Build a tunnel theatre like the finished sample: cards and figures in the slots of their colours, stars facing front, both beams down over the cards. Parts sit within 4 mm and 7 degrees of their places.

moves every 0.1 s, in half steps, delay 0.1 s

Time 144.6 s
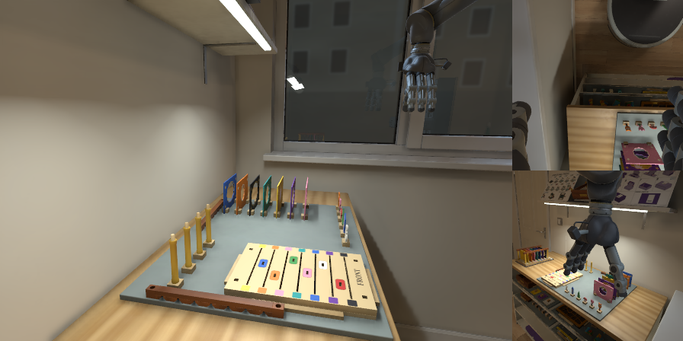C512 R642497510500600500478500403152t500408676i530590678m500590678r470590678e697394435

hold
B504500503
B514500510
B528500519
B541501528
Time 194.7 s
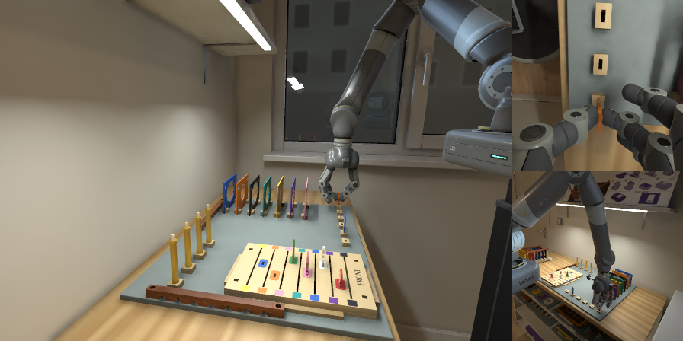C512 R575574490500600500402500520000t500490675i530537678m500512676r470537678e617417470

R500438498
R500432498
R499442494
R496460485
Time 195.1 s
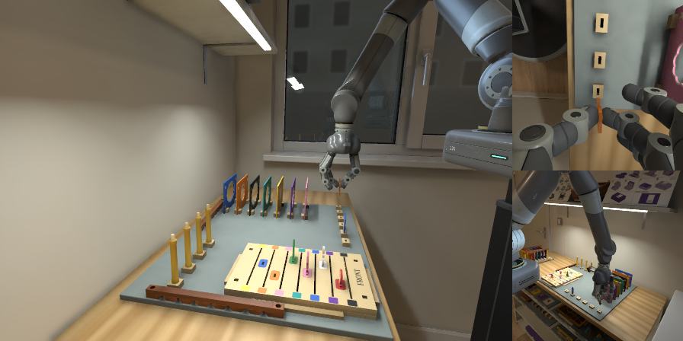C512 R575560489500600501402500520000t500490675i530537678m500512676r470537678e624409462

R491478468
R485492451
R481498428
R476500407
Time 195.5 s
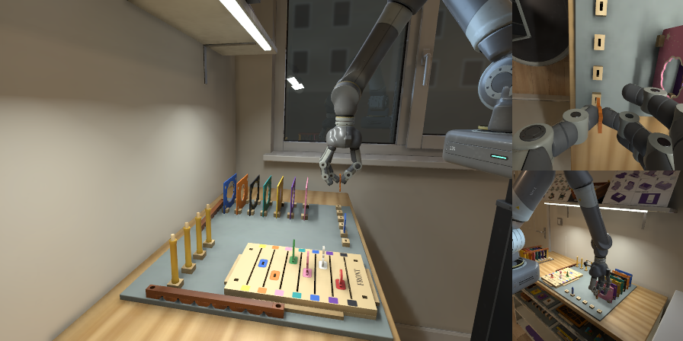C512 R572557478500600501402500520000t500490675i530537678m500512676r470537678e622405456

R472500396e473486463
R472500392
R470500394
R466500394
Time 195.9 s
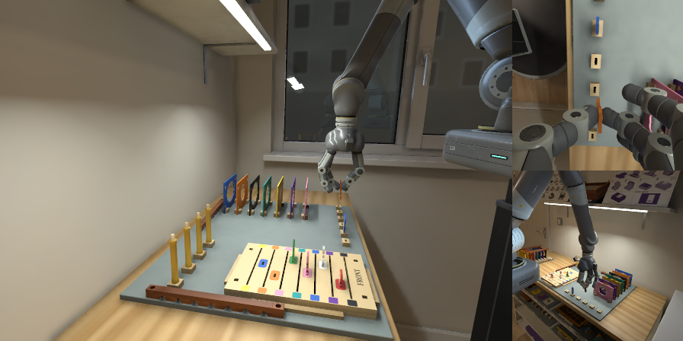C512 R565557452500600501402500520000t500490675i530537678m500512676r470537678e615403447

R459500397
R453500400
R446500403
R442500406
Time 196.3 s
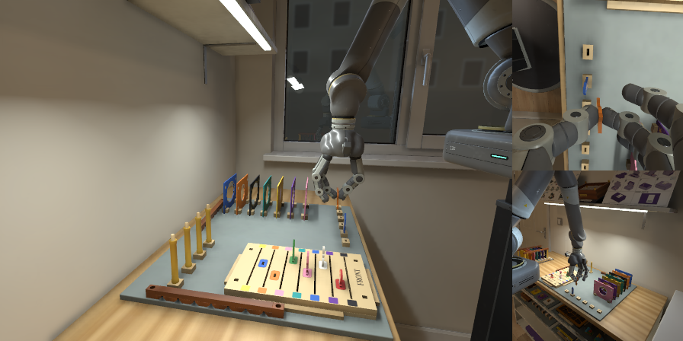C512 R556557433501600501402500520000t500490675i530537678m500512676r470537678e605403437

R435500409
R433500413498500502500
R430500414e450524480
R428500414
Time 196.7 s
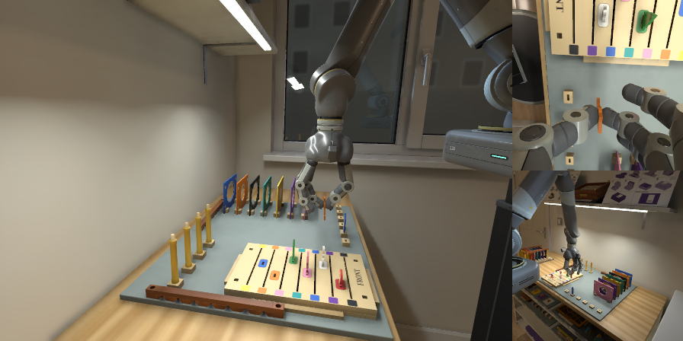C512 R541557413500600500402500520000t500490675i530537678m500512676r470537678e594407431

R428500416
R430500414
R430500414
R432500417
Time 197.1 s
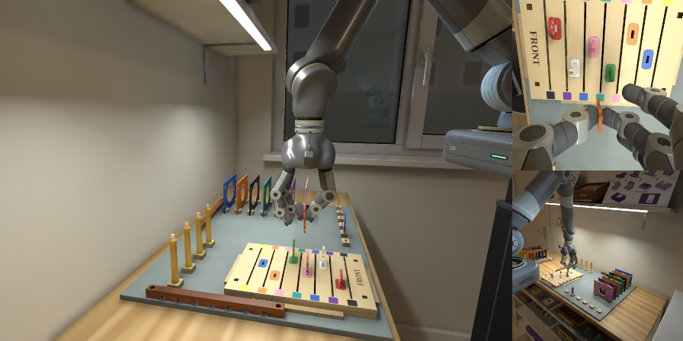C512 R526557394500600500402500521000t500490675i530537678m500512676r470537678e583413423

R437500423
R448500433
R461506451
R473514467
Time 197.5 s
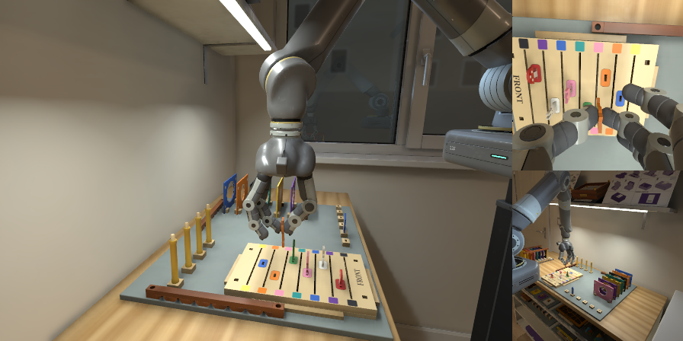C512 R514558380501600500402500520000t500490675i530537678m500512676r470537678e574420416

R484530483e476526496
R495542493
R498544500
R500540500
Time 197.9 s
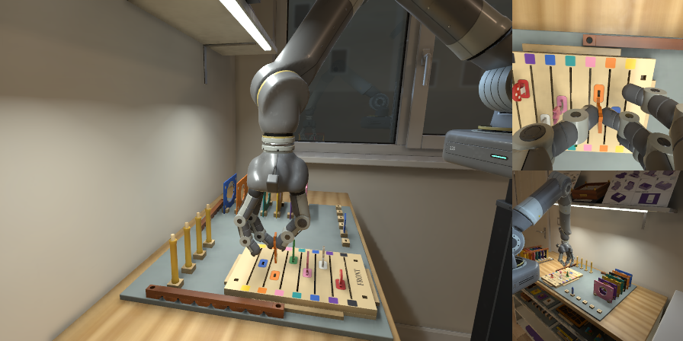C512 R512567377500600500402500521000t500490675i530537678m500512676r470537678e569426415

R500524500
hold
hold
hold
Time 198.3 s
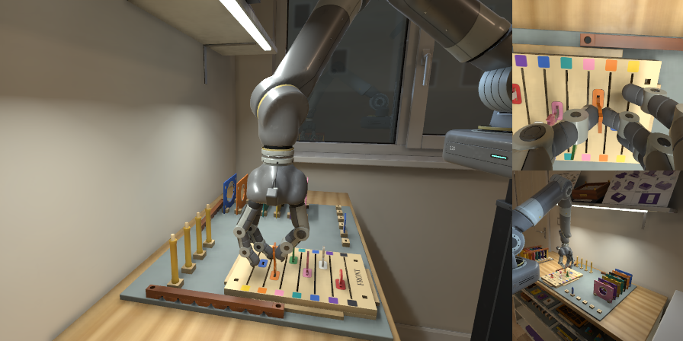C512 R512569377500600500402500520000t500490675i530537678m500512676r470537678e568427414

R500510500
R500520500500500502500
R500524500
R500520500
